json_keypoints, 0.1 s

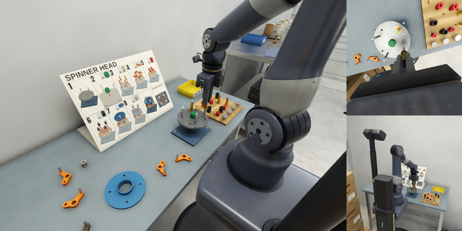R 311 -107 962, 1 -3 -100, 1 -100 3, 11. Base. Camera 43 424 1314, 51 -62 -60, -76 -65 3
{"arm": {"points": [309.8, -103.1, 1082.1, 310.7, -91.7, 961.7, 310.9, -122.9, 962.8]}, "base": [0.0, 0.0, 0.000]}

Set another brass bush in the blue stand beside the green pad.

{"arm": {"points": [310.0, -103.0, 1079.0, 310.9, -97.1, 958.7, 311.1, -117.1, 959.4]}, "base": [-0.1, -0.1, 0.000]}
